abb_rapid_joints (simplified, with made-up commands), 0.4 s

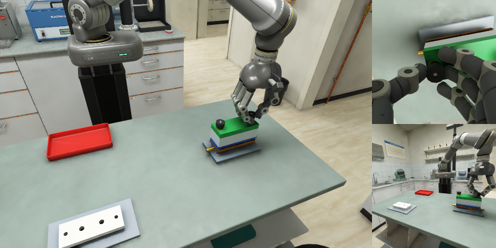R joints -48 55 -23 63 -1 78 106, 627 415 134, 0 0 -100, -21 -98 0, 22, tips 0 -21 175, 30 14 176, 0 24 178, -30 16 176. Torso joints 837. Base. Camera 1121 -7 545, -74 30 -60, 36 93 2
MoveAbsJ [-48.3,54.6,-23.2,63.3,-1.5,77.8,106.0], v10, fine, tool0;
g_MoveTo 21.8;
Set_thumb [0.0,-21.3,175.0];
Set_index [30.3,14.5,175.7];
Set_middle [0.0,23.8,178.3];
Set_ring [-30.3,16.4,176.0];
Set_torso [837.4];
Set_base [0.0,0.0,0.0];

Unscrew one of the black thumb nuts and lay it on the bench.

MoveAbsJ [-42.6,52.4,-11.8,64.5,-10.9,75.4,61.4], v150, fine, tool0;
g_MoveTo 7.2;
Set_thumb [0.0,-14.3,173.0];
Set_index [30.3,16.5,176.7];
Set_middle [0.0,15.7,176.3];
Set_ring [-30.3,18.4,177.0];
Set_base [-0.1,0.0,0.0];
